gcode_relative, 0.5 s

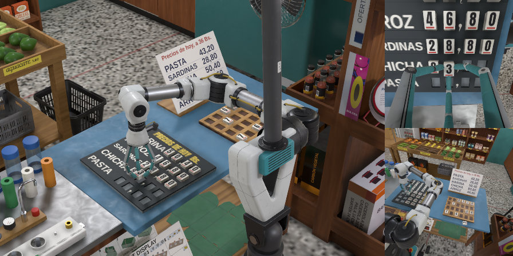R 502 145 48, 0 0 -100, -87 50 0, 29, tips 0 -21 199, 18 11 200, -18 10 200. Base. Camera -830 1106 1383, 60 -56 -57, -67 -74 1

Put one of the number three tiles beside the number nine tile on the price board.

G91 G1 X-1.0 Y1.2 Z-14.9 A0.1 B0.1 C-0.5 S13.7
